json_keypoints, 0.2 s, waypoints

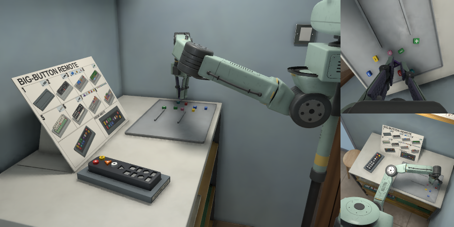R 677 -355 72, 0 0 -100, 91 -42 0, 16. Camera 444 846 419, 22 -92 -34, -97 -23 0
{"arm": {"points": [677.1, -355.2, 192.4, 660.7, -347.3, 72.4, 693.5, -362.7, 72.4]}}

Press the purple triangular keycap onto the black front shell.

{"arm": {"points": [681.0, -306.9, 212.4, 668.0, -298.4, 92.5, 693.7, -313.0, 92.3]}}
